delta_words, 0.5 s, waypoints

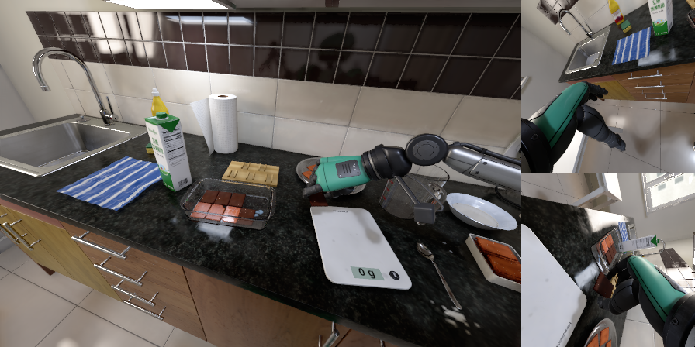R 154 290 351, -9 86 50, -100 -6 -8, 23, tips 15 20 124, 15 74 125, 7 43 67, -10 41 59, -21 40 54. L -494 157 43, 0 100 0, 31 0 -95, 96, tips 15 12 123, 21 -106 124, 4 -106 125, -13 -107 122, -28 -104 102. Base. Head -19 25. Camera 1295, 3 55 84, 100 -5 0

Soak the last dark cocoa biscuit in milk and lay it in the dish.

R left 162 down 20 away 67 tipaway 1 cw 10 tipleft 1 close 15t501504500i500495499m500500500r500500500l500500500 L right 0 B500500500
